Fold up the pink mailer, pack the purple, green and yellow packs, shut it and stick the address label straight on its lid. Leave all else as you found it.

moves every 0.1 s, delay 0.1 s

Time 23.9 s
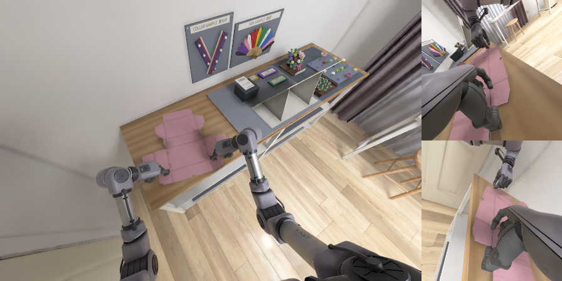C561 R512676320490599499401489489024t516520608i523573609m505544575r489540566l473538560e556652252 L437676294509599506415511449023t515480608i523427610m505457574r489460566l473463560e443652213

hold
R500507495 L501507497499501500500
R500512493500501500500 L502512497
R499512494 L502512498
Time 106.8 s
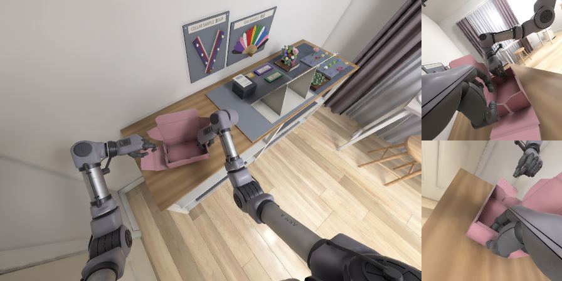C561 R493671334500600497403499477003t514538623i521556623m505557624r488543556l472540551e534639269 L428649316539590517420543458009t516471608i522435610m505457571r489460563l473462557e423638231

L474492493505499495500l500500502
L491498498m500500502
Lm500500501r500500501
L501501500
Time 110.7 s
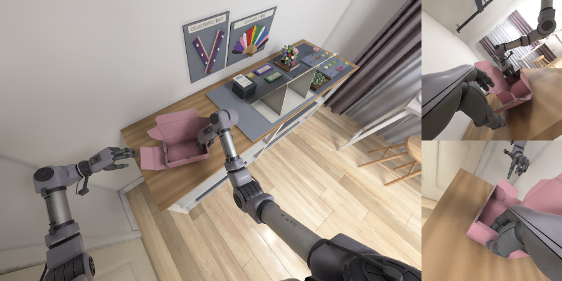C561 R492672334500600497403499477003t514538623i521556623m505557624r488543556l472540551e534639269 L407652308554576538436565461067t515495625i524414625m505414626r489460566l473463560e403634213

L492504496502498498500t500494500i500505500m500505500
L492504496502499497500t500497500i500504500m500504500
L493505496502499497500t500495500i500505500m500505500
L493506497502498498500
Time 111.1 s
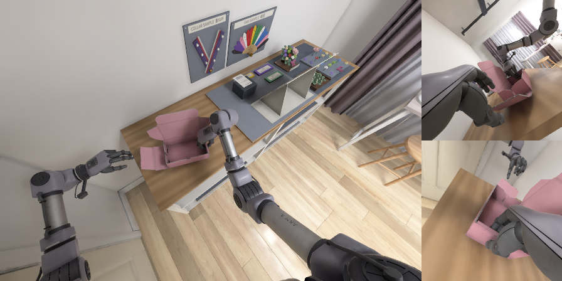C561 R492672334500600497403499478003t514538623i521556623m505557624r488543556l472540551e534639269 L403654306555572541439569461057t515491625i524419625m505419626r489460566l473463560e401633211

L494507497502498498500t500494500i500505500m500505500
L495509497502499498500t500496500i500504500
L498511498t500496500i500505500m500505500
L500513500501499499500t500496500i500504500
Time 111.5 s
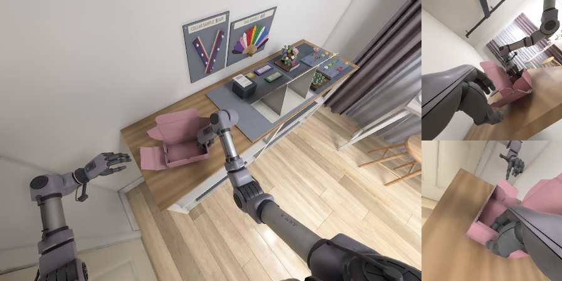C561 R492672334500600497403499478003t514538623i521556623m505557624r488543556l472540551e534639269 L401656305557569545442572462048t515486625i523423626m505424626r489460566l473463560e400633210

L502516500t500496500i500505500m500505500
L504519501t500495500
L504516501t500495500
Lt500497500i500501500
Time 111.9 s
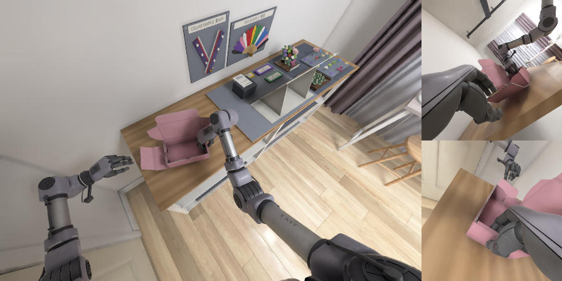C561 R492672334500600497403499478003t514538623i521556623m505557624r488543556l472540551e534639269 L401664305557568546443573462036t515481625i523430625m505430626r489460566l473463560e402634212

Rm500483490 Lt500491498i500505499m500505498r500500498l500500498
Lt500498500i500501500m500501500r500500499l500500499
Lt500499500i500499500m500499500
Lr500500501l500500501
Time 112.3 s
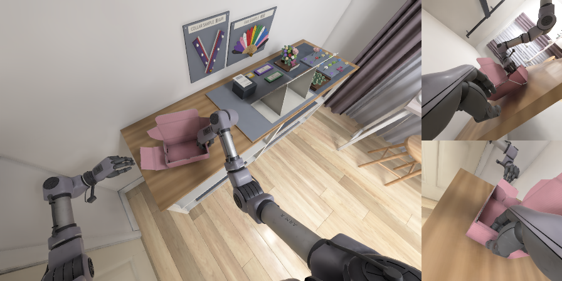C561 R492672334500600497403499477003t514538623i521556623m505557623r488543556l472540551e534639269 L402665305557568546443573462027t515474624i522433625m505433625r489460565l473463559e403634212

Li500499500m500499500
L499500500
hold
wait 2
L504509503500501500500
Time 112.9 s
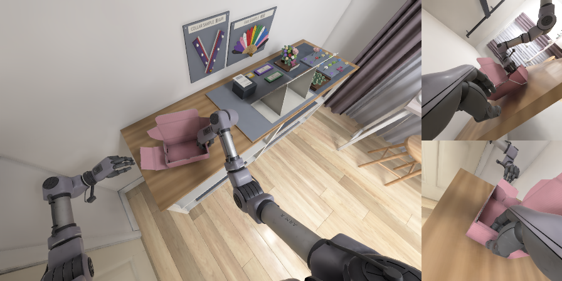C561 R492672334500600497403499477003t514538623i521556623m505557623r488543556l472540551e534639269 L401665305557568546443573462030t515476624i522431625m505431625r489460566l473463560e403634212

L508517507500502501500
L515516509500502501500
L518509507t500501500i500499500m500499500
L520497506500502499500
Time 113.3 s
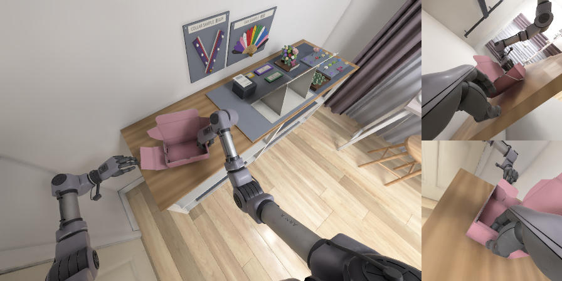C561 R492672334500600497403499477003t514538623i521556623m505557623r488543556l472540551e534639268 L405670308558568545442573464030t515476624i522431625m505431625r489460566l473463560e405634217

L520487506500503499500
L520483507501504499500t500501500
L521484506501503498500t500502500i500499500m500498500
L523485506501502498500i500498500m500497500
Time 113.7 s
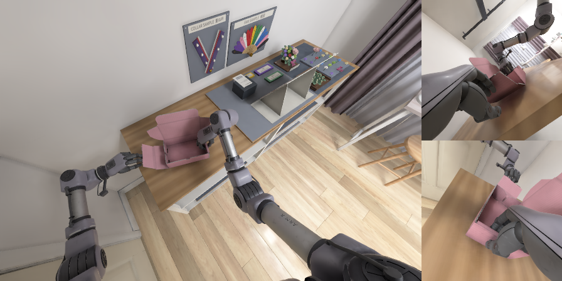C561 R492672334500600497403499478003t514538623i521556623m505557623r488543556l472540551e534639269 L413666311560568543441574466031t515476624i523430625m505430625r489460566l473463560e409636218

L524487505502500499500
L523488506502500499500t500502500i500498500m500496500
L524489506502500499500m500498500
L525491507502500500500t500504500i500495500m500497500
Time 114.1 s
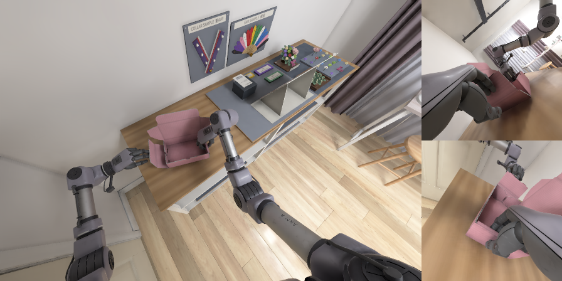C561 R493672335500600497403499478003t514538623i521556623m505557623r488543556l472540551e534639269 L423660313562566543442575469035t515478624i523429625m505427625r489460566l473463560e413640216

L525496506502501502500t500502500m500500501
L526499507502502503500t500504500i501492500m500497500
L526501507501502504500t500501500i500495500m500499500
L525506507500501507500t500504500i501492501m500496500
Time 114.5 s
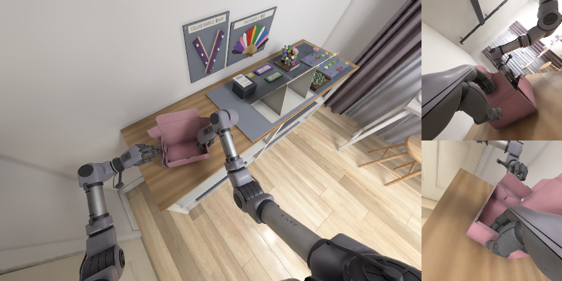C561 R493672335500600497403499478003t514538623i521556623m505557623r488543556l472540551e534639269 L432658316561565545441575471041t515481624i523426625m505425626r489460566l473463560e420643217

L523510506500500509500t500502500i500496501m500499500
L519512504499500512500t500505500i501493500m500496500
L515513502499499514500t500502500i500497500m500499500
L510513501499498516500t500503500i500496500m500497500
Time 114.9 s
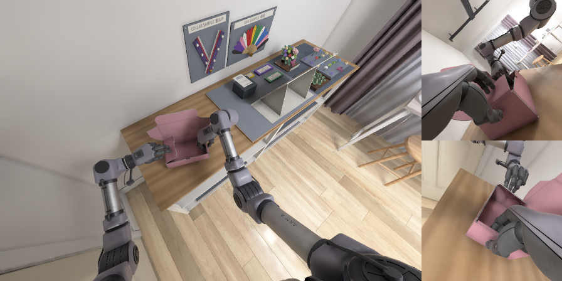C561 R492672334500600497403499477003t514538623i521556623m505557623r488543556l472540551e534639269 L443662319552573544431566472050t515485624i524418626m505422625r489460566l473463560e430646220

Rt505532484 L506514501499498516500t500499500i500500499m500501500
L503513500499499515500t500495500i500501500m500502500
L502511499500499513500t501491499i500504500m500505499r500500498l500500499
L500509499500499510500l500500498
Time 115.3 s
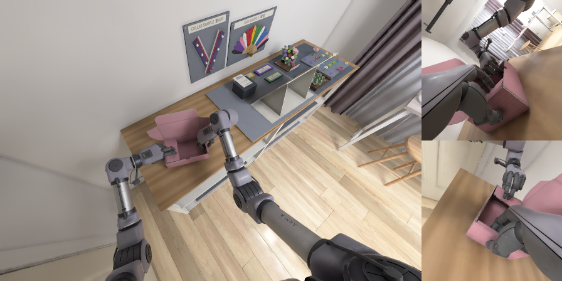C561 R492672334500600497403499477003t514538623i521556623m505557623r488543556l472540551e533639269 L445667320534583544418549469052t515485624i524416625m505420625r489460566l473463560e439649221

L500508499499500508500t501494499i500504500m500505499r500500498
L499507500499500507500i500503500r500500498
L499505500499500506500t500496500i500503500m500505500
L499505499498499507500i500503500l500499499
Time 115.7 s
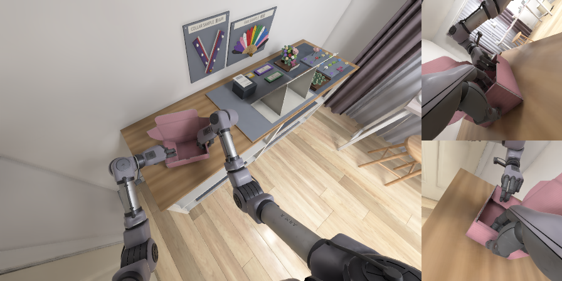C561 R492672334500600497403499477003t514538623i521556623m505557623r488543556l472540551e534639268 L444671320522587544413538469042t515479623i524420625m505424625r489460564l473463558e443649222

L499506499497499510500t500497500i500503500m500505500
L500507500495500513500t500496500i500503500
L500505500494500515500i500503500m500505500
Lt500496500i500503500
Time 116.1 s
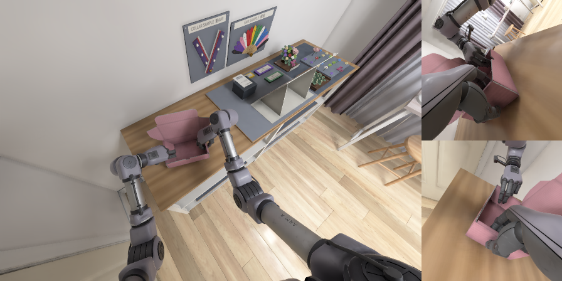C561 R492672334500600497403499477003t514538623i521556623m505557623r488543556l472540551e533639269 L443673320509591540409524467035t515475624i523423625m505426625r489460562l473462557e449649224

L500502499499500501500t500497500i500503500m500505500r500499501
L498502499501500497500t500496499i500503499m500505499
L498502499501500496500i500503499m500506499
L498501499501500496500t500495499i500503500m500506499
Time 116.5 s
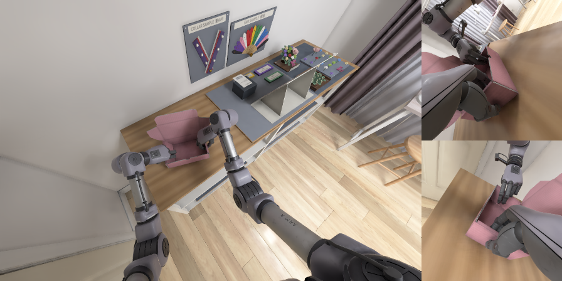C561 R492672334500600497403499477003t514538623i521556623m505557623r488543556l472540551e533639268 L443673320503593538407517466030t515472624i523426625m505428625r489459562l473462557e451648226

L498501499501500496500t501494499i500503500m500506499r500501500
L498501499501500495500t501493499i500503500l500500499
L498500499501500495500t501492498i500504499m500508498
L497500499502499494500t501490498m500508498r500500499
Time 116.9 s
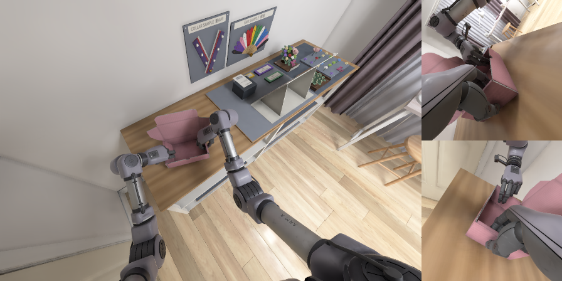C561 R492672334500600497403499477003t514538623i521556623m505557623r488543556l472540551e533639268 L443673320509591540408523467025t515470623i523429625m505430625r489459562l473462557e448649224

L498500499502499494500t501490497i500504499m500509497l500500499
L498499499502500494500t501489497i500504499m500508497
L498498500502500495500t501488497i500504500m500509497r500500499
L499499500501500497500i500504500m500510497
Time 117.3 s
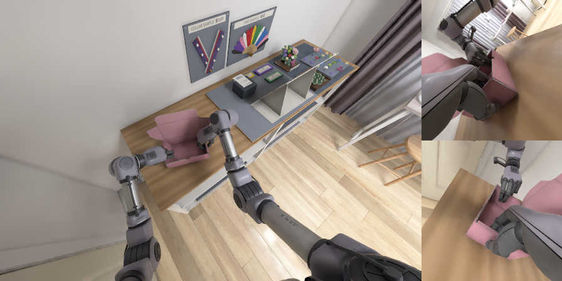C561 R492672334500600497403499477003t514538623i521556623m505557623r488543556l472540551e534639269 L442673319516589542411531468020t515467623i522433624m505433625r489459561l473462555e444649222

Lt502487496i500505499m500511496r500500499l500500499
Lt502485495i500506499m500513496
L500500499501500498500t502483494i499507498m500513495r500500499
L499500499503500492500t502482494m500514495
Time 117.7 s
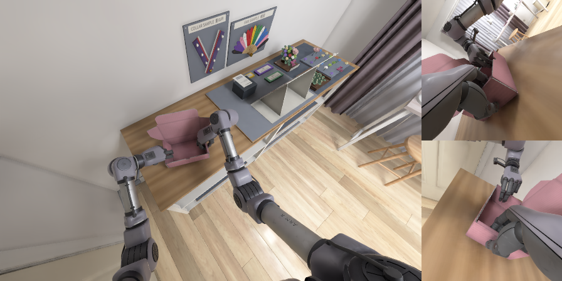C561 R492672334500600497403499478003t514538623i521556623m505557623r488543556l472540551e534639269 L442672320518589543411534468018t515467623i522434624m505433626r488459560l473462555e443649222

L497500499505500487500t503481493i499507498m500514494
L497500499504500490500t504480493i499508498m500515494r500499499l500499499
L499500499501499496500t504480493i499509498m500517493
R501503499 Lt504479492i499510497m500518492
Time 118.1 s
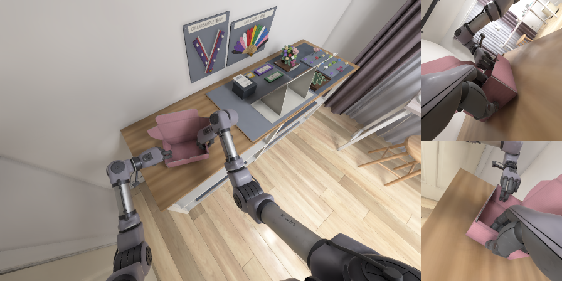C561 R492672334500600497403499478003t514538623i521556623m505557623r488543556l472540551e534639269 L442672319529583547416546470018t514466623i522434625m505432627r488459560l473461554e438649219

L500500500500500500500
L501500500497501503500t505477491i499511496m500519491r500500499l500500499
L501499501493502506500
L501499501491502508500t506475490i499512496m500520490r500500499
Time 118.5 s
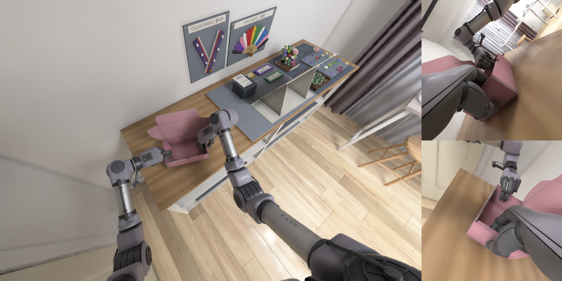C561 R492672334500600497403499478003t514538623i521556623m505557623r488543556l472540551e534639269 L442672319528585545415544469017t514466623i522434625m505433627r488458559l472461553e438649220

Ri499487494m500482489 L501500501491502509500
L501501501490502508500t505473488r500500499
L500501502488502506500t505471487i499512496
L500502501487502505500
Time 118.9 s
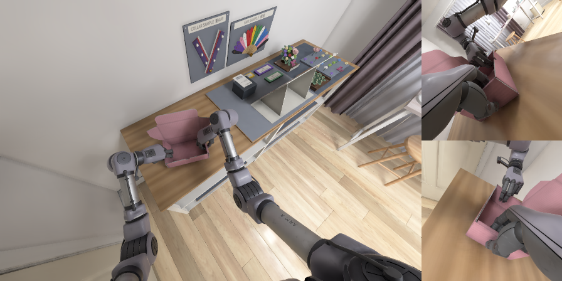C561 R492672334500600497403499478003t514538623i521556623m505557623r488543556l472540551e533639268 L442673320518593532410529468017t515466623i522435624m505434625r488458558l472461553e443646227

L500502501488502505500t505469485i499512496m500519492l500499499
L500503501487502505500t505468485i499513496r500499500
L500504501486501505500t505467484r500499500
L501505501486500505500t505466483i499513496m500519492l500500499
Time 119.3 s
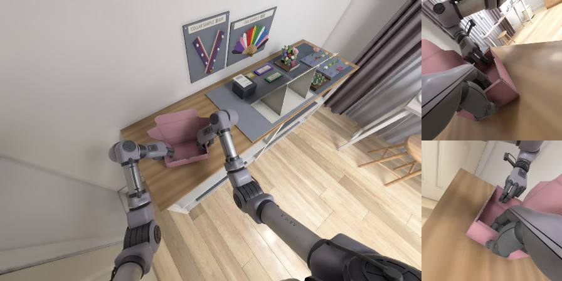C561 R492672334500600497403499477003t514538623i521556623m505556623r488543556l472540551e533639268 L442672320512598515407517467016t515467624i522436624m505435624r488458556l472460552e445641236

L500505500486500505500
L500505500486500505500
L500506500486500506500
L500506499486500507500t506464482i499511496m500518493
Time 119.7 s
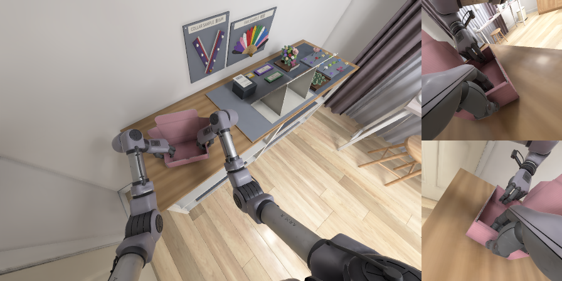C561 R492672334500600497403499477003t514538623i521556623m505556623r488543556l472540551e533639268 L442672321506600497406505466016t515468624i522437624m505436623r488457555l472460551e447635244

L500506499487499507500
L500506498491499505500
hold
hold
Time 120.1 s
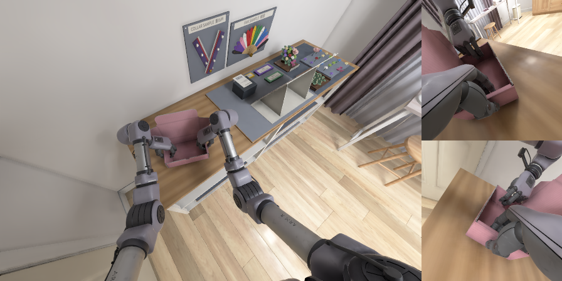C561 R492672334500600497403499477003t514538623i521556623m505557623r488543556l472540551e533639268 L443672321499599484406493467017t515468624i522438624m505435623r488457555l472460551e449629250

hold
L497505497503499497500
L496503497510499493500t506463481i499509497r500500501
L495501497513499492500
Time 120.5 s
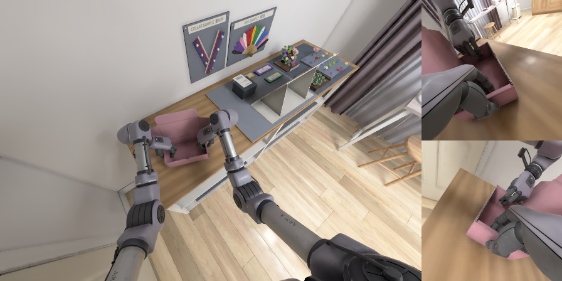C561 R492672334500600497403499477003t514538623i521556623m505557623r488543556l472540551e533639268 L443672321500599486406495467017t515468624i522438623m505435624r488456556l472460551e449630250

Rt504531485 L494500497514499492500
L496500498512498493500
L498500498510497495500t505466483i499512496m500520491
L498500498510497496500
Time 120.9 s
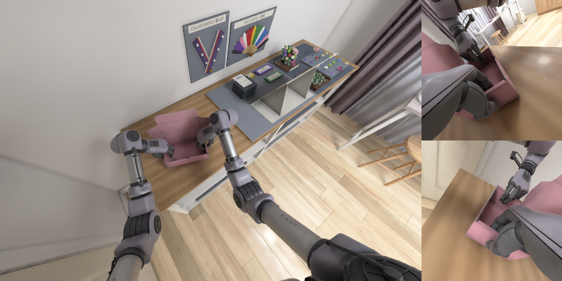C561 R492671334500600497403499478003t513538623i521556623m505557623r488543556l472540551e533639269 L442672321510599505406511468015t515466623i522436624m505435625r488456556l472460551e445637242

L499501497510497496500t505470486i499511496m500518492r500501499
L500501497510497496500t504478491i499507498m500514494
L500501498510497496500t503486495i500504499m500510496
L500502498510497496500t501495499i500501500m500503499r500500501
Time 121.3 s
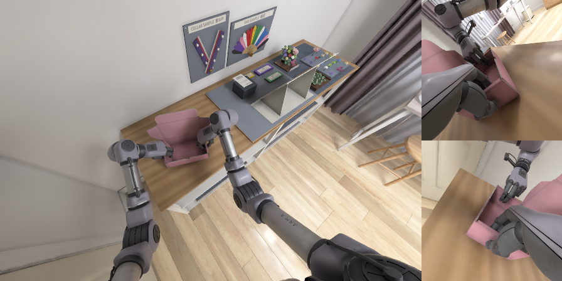C561 R492672334500600497403499478003t513538623i521556623m505556623r488543556l472540551e534639269 L441672320514597519408520467014t515464623i522436624m505435626r488456556l472460551e444642235

L501502498510498497500t500501500i500499500m500500499r500499501
L501502498511498497500m500499500
L501502498510498497500
L502503498507498500500t500499500
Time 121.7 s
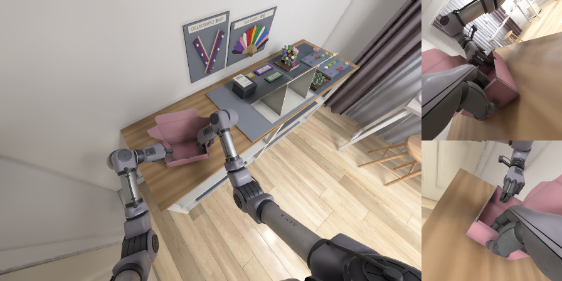C561 R492672334500600497403499478003t513538623i521556623m505556623r488543556l472540551e534639269 L442672320517592534409528468018t515467623i522434624m505433626r488456557l472460551e443646227

L503504499504499505500t500502500i500498500m500498499
L504504500499500510500t501508500i501493500m500495499r500502502l500501502
L504504500496500514500t501507500i501494500m500498499r500502504l500501504
Lr500502503l500501504
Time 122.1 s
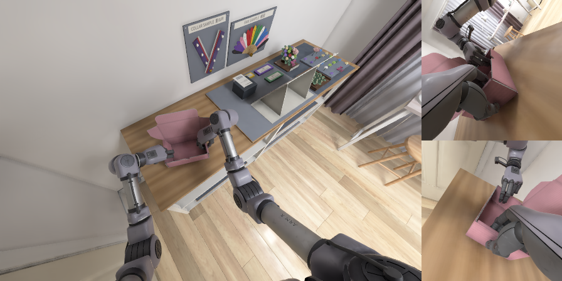C561 R492672334500600497403499478003t513538624i521556623m505556623r488543556l472540551e534639269 L442673320511591540408524469024t515470623i522431625m505430626r488456557l472460551e447648225

L501502499499500502500t500500501i500497501m500500499r500503508l500502507
L499501499500500498500t500498500i500499500m500502499
L499501500501500497500t501488498i500505500m500507498r500501503l500500502
L499502500501500496500t502477493i499512498m500513496r500499499l500500498
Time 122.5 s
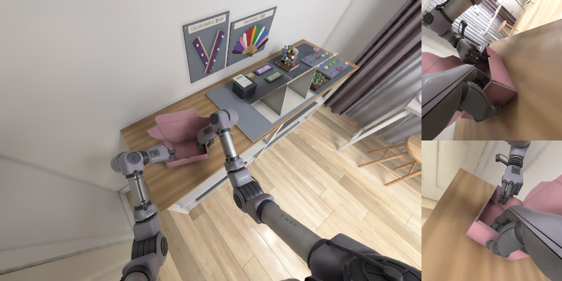C561 R492672334500600497403499478003t513538624i521556623m505556623r488543556l472540551e534639268 L442673320504592538407517468032t515474624i523426625m505428625r489460563l473463559e450648226

L498502499500500496500t502475491i499513497m500514495r500500497
L498501499501500495500t504469486i499514496m500515494r500500497l500500498
L499500499501500494500r500500497l500500498
L499500499501499494500t504469485i499514496m500517494l500500498
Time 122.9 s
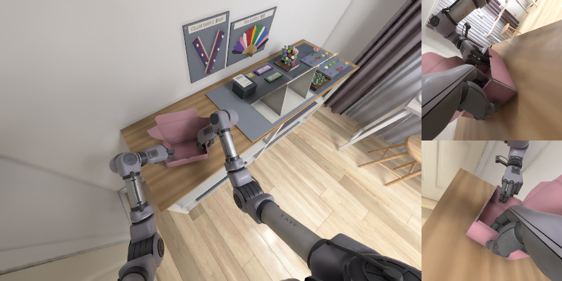C561 R492672334500600497403499478003t513538624i521556623m505556623r488543556l472540551e534639268 L442673320509591540408523469017t515466622i522434624m505434624r489459561l473462557e447648225

L499499500502499494500i499514496m500518494r500499497l500500498
L499499500502500494500t505469485i499514496m500518493l500499498
L498499500502500494500l500499498
Lr500499498l500499498
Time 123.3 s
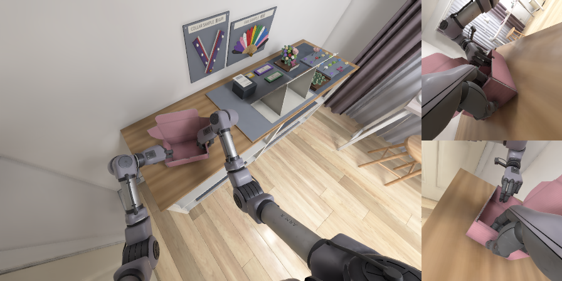C561 R492672334500600497403499478003t513538624i521556623m505556623r488543555l472540551e534639269 L442673320516589542410531469014t515464622i522436624m505435625r488458558l473462554e443648224

L499499499
hold
L500500499500500498500l500499499
L499500499502500492500
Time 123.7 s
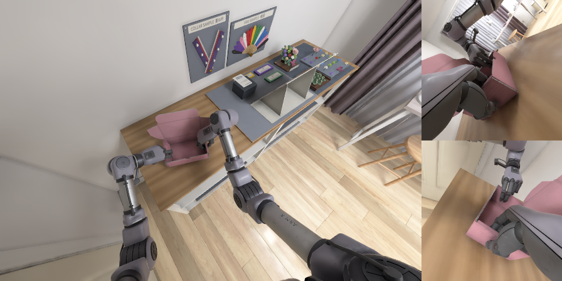C561 R492672334500600497402499478003t513538623i521556623m505556623r488543555l472540551e534639269 L441672320519588543411534470013t515464622i522436624m505435625r488456557l473461552e442648223

L497500499504499486500
L497500499504499489500
L499500500501500496500t506472486m500518491l500499499
L502499501497501502500t506472486i499514495m500521490r500500499
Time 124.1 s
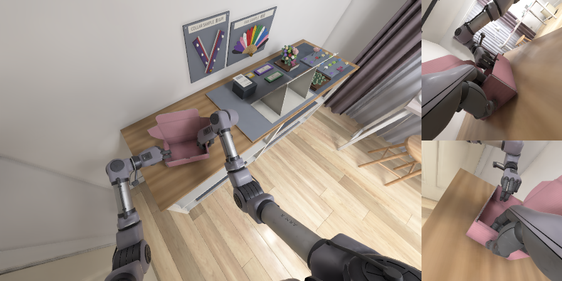C561 R493672334500600497402499478003t513537624i521556623m505556623r488543555l472540551e534639269 L441672320529584546416546471008t515460621i522439624m505436625r488457557l472460551e437648220

L503499501493502507500
L503500501491502509500
L503501502490502509500
L503502502489502507500
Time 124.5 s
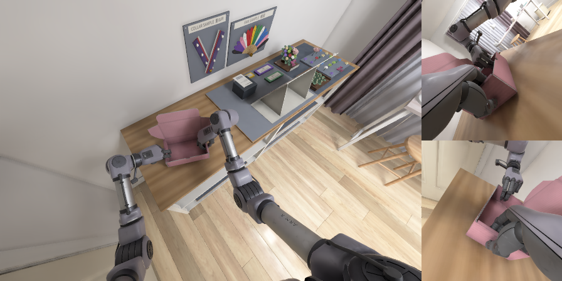C561 R493672335500600497402499478003t513537624i521556623m505556623r488543556l472540551e534639269 L441672320523589539412537470005t515459621i522441623m505438624r488457554l472459550e439647224

L503503501487503506500
L503503501486503506500
L503503501485503506500
L504504501485503506500
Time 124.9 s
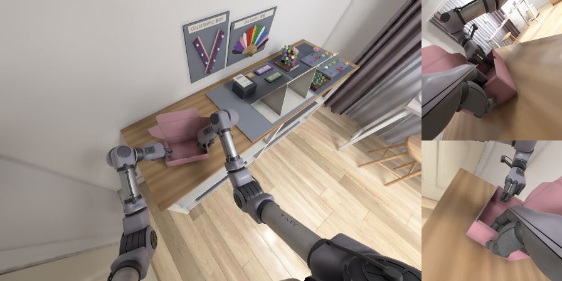C561 R493672335500600497402499478003t513537624i521556623m505556623r488543556l472540551e534639269 L441672321517595525408524468004t515457621i522440624m505437625r488458552l472459550e442643232

L504506500484502506500t505476488i499514494m500520490
L505507500483502506500
L505508500483502506500t505474485m500518491
L505509500483502506500
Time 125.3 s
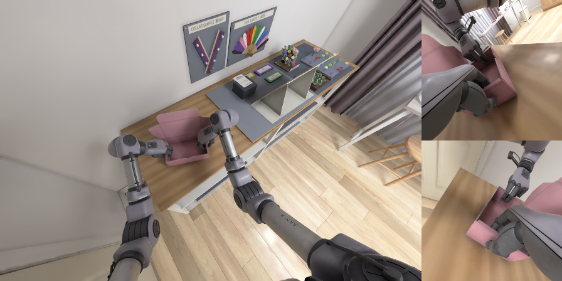C561 R493672335500600497402500478003t514537624i521556623m505556623r488543556l472540551e534639268 L441672321511599511407514467004t515457621i522439624m505437625r488459550l472459550e445638240

L505510499482501506500
L506511498482501507500
L506512497482501507500t506471484i499516494m500520490
L506512496486501505500
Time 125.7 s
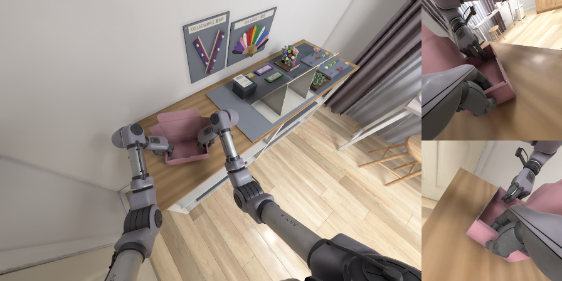C561 R493672335500600497402500478003t514537624i521556623m505555623r488543556l472540551e534639268 L441671322503600495406501466004t513457621i522439624m505437625r488459548l472459550e447631248

hold
hold
L504512497498503497500
L503510500504504493500
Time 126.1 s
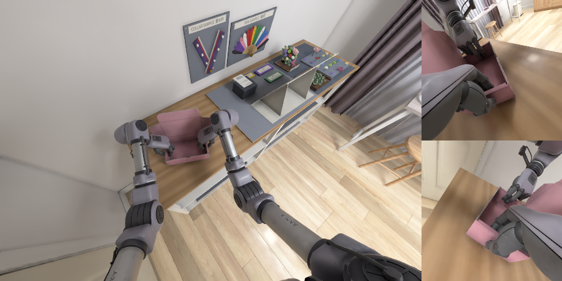C561 R493672335500600497402500478003t514537624i521556623m505555623r488543556l472540551e534639268 L441670322498599488406494466004t513457622i522439624m505437625r488459547l472459550e448629250

L503508502507505492500
L503507503509505492500t506472485i499515494m500520491
L503507499510503491500t506474487i499513495m500518492
L503508497511500490500t504481491i499510496m500513494r500500501
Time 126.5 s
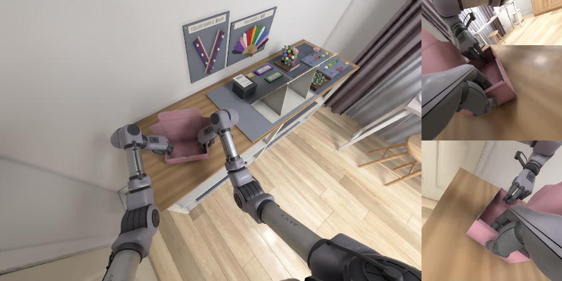C561 R493672335500600497402500478003t514537624i521556623m505555623r488543556l472540551e534639269 L440671324509600503404509472003t513457622i522440624m505438626r488458553l472459550e444632246

L502510496513498490500t501493498i500503499m500504498
L503511496513498490500t501500500i500499500m500500499r500501497
L503510496510498492500t501500500
L502508497508498493500t503499501i500498501m500504499r500502510l501503509
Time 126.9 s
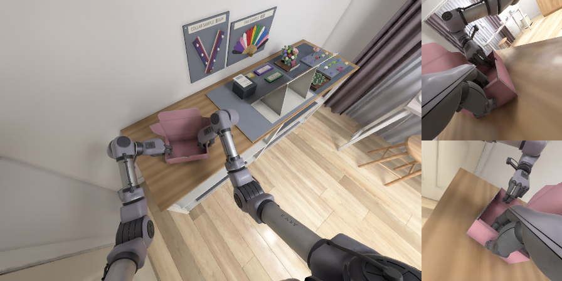C561 R493672335500600497402500478003t514537624i521556623m505555623r488543556l472540551e534639269 L441672324522595522407528474006t512460623i522440624m505438626r488458554l472459550e439639238

L502507497506499494500t504484495i500506499m500510496l501503507
L502506497503499496500t506471487i499513496m500516493r500500507l500501503
L502506498502499497500t506466481i499516494m500520490r500498500l500500498
L502505498502500497500t507466481i499514494r500500497
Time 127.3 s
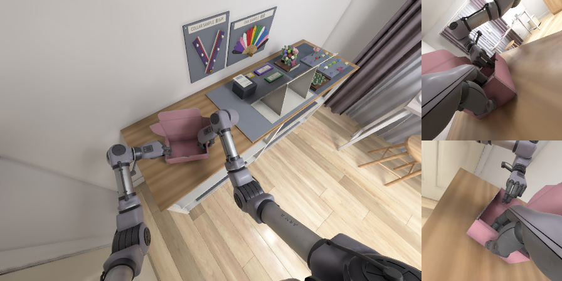C561 R493672335500600497402500478003t514537624i521556623m505555623r488543556l472540551e534639269 L441673324529590532411537475006t513460623i522441624m505438626r489460561l473462557e437642233

Lt507466481i499514494m500520490r500499497l500500498
Ll500499498
L504504498499500505500r500499497l500499498
Ri499487494m500485491 L504504499497500510500
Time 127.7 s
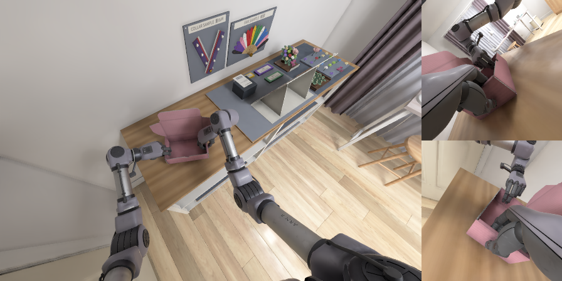C561 R493672335500600497402500478003t514537624i521556623m505555623r488543556l472540551e534639269 L440673324531589534412540476004t512459623i521442624m505439626r488458560l473462554e436642232

L504504499494500509500r500499498l500499498
L504506500490501507500
L503507500488503507500
L504508500486503507500
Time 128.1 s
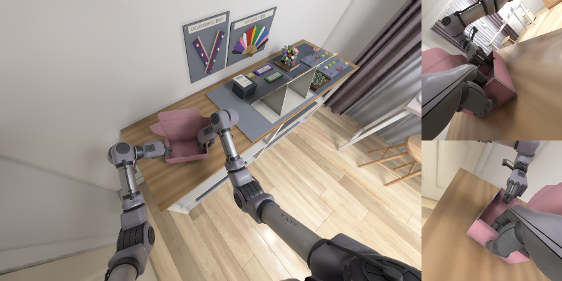C561 R493672335500600497402500478003t514537624i521556623m505555623r488543556l472540551e534639269 L441672324520594528407527474004t512459623i521442624m505440626r488457556l472460552e440641235

L504510500484502506500
L504511500483502506500
L504512500483501506500
L505513499482501506500
